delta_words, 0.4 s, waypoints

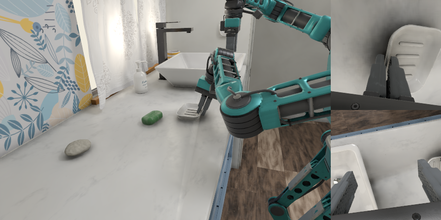R 254 159 892, 0 100 0, -37 0 -93, 94. L 117 347 747, -30 95 12, -88 -32 35, 8. Camera 371, -2 41 91, 100 6 0

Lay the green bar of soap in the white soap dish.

R right 0 L right 1 up 3 tipaway 0 open 10
